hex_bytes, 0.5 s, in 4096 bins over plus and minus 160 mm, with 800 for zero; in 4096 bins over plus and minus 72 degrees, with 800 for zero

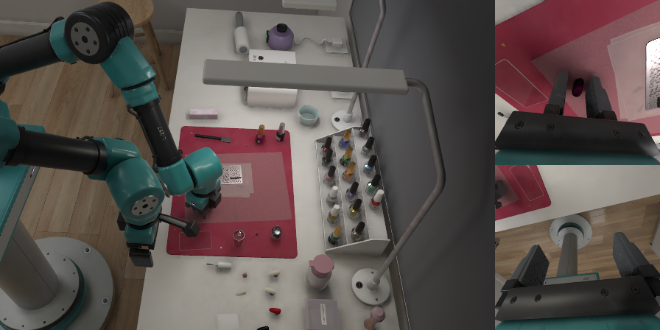R -156 889 460, 0 100 0, -6 0 -100, 94. L -56 1114 677, 0 100 -1, 50 1 86, 29. Camera 1136, 5 80 60, 100 -6 0

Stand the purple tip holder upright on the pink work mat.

8008008008008008000008017FD87C800800800B11
